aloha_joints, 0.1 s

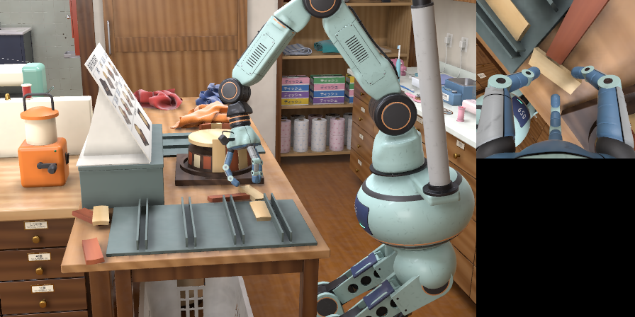R joints 4 18 116 28 50 42, 368 57 43, -15 36 -92, 36 -85 -39, 57, tips 0 -36 147, 32 19 147, -32 18 146. Torso joints 180. Base. Camera 464 1737 633, -4 -95 -30, -100 4 0
[0.078, 0.310, 2.022, 0.490, 0.874, 0.728, 0.40, 0.000, -0.036, 0.147, 0.032, 0.019, 0.147, -0.032, 0.018, 0.146, 0.180, 0.000, 0.000, 0.000]

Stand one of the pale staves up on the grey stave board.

[0.077, 0.319, 2.024, 0.494, 0.863, 0.718, 0.40, 0.000, -0.037, 0.147, 0.032, 0.019, 0.147, -0.032, 0.018, 0.146, 0.180, 0.000, 0.000, 0.000]
